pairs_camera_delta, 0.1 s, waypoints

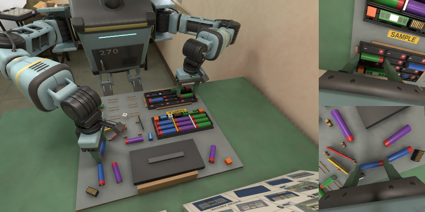R -196 142 567, -2 71 71, 4 71 -70, 64. L 125 -62 781, -3 70 71, -97 16 -20, 69. Base. Camera 546, 3 -71 -71

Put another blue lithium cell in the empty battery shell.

R: position x=+0 y=-10 z=-10 rotation rx=+0.0 ry=-0.2 rz=+0.7 grip=-2 | L: position x=+0 y=-16 z=-3 rotation rx=-0.1 ry=-0.1 rz=-0.6
